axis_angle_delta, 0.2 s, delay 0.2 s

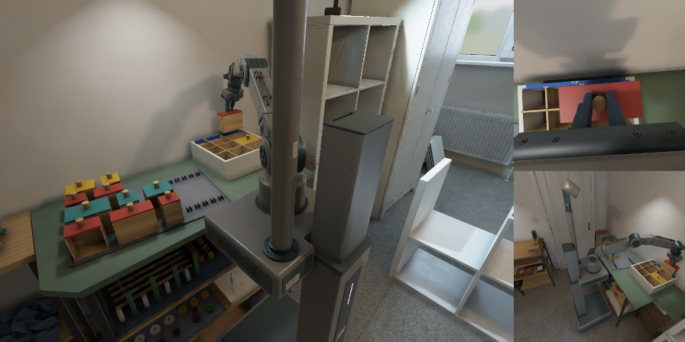R 757 -334 251, 41 -2 -91, -3 -100 0, 19. Base. Camera -382 501 617, 65 -59 -48, -68 -74 -2

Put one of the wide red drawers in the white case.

position: 0.6 -1.9 -1.6; rotation: -0.48 -0.80 0.37 0.3; gripper: 0.0
